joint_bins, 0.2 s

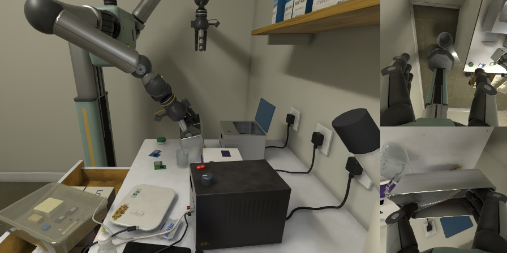R joints 77 95 -108 112 -24 0 14, 475 -444 125, 54 28 -80, -4 95 31, 95, tips 0 -60 146, 23 52 147, 0 52 147, -23 52 147. L joints 141 -1 -125 88 -55 52 -91, 517 -26 431, 0 0 -100, 0 -100 0, 126, tips 0 76 145, 23 -74 147, 0 -74 147, -23 -74 147. Torso joints 772. Camera 481 -1253 427, -2 94 -34, 100 2 0

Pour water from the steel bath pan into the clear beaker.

128 128 128 128 128 128 128 255 128 128 128 128 128 128 128 128 128 128 128 128 128 128 128 128 128 128 128 255 128 128 128 128 128 128 128 128 128 128 128 128 128
